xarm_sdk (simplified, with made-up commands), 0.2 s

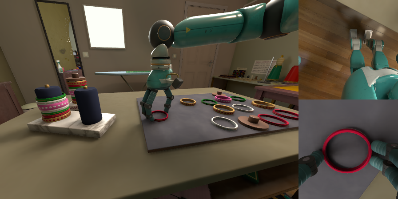R 425 -256 26, 0 1 -100, -7 100 1, 62, tips 0 -42 145, 12 38 146, -12 37 147. L 328 179 304, 0 0 -100, 0 -100 0, 126, tips 0 75 145, 12 -74 147, -12 -74 147. Base. Head -34 20. Camera 180 -52 191, 78 -53 -34, -56 -83 0
right.set_servo_cartesian([424.7, -256.3, 26.4, 179.4, 0.1, -175.8])
right.set_gripper_position(418)
right.move_thumb(0.0, -41.6, 145.2)
right.move_index(11.5, 37.9, 146.3)
right.move_middle(-11.5, 37.0, 147.1)
left.set_servo_cartesian([327.6, 179.1, 303.9, -179.9, 0.1, 0.0])
left.set_gripper_position(850)
left.move_thumb(0.0, 75.1, 145.4)
left.move_index(11.5, -74.0, 146.6)
left.move_middle(-11.5, -74.0, 146.6)
base.move(0.0, 0.0, 0.0)
head.move(-34.1, 20.1)

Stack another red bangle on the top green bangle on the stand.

right.set_servo_cartesian([424.7, -256.4, 28.4, 179.4, 0.1, -175.7])
right.set_gripper_position(397)
right.move_thumb(0.0, -39.3, 145.0)
right.move_index(11.5, 36.0, 146.0)
right.move_middle(-11.5, 36.4, 147.0)
base.move(0.0, 0.1, 0.0)
head.move(-33.9, 20.0)
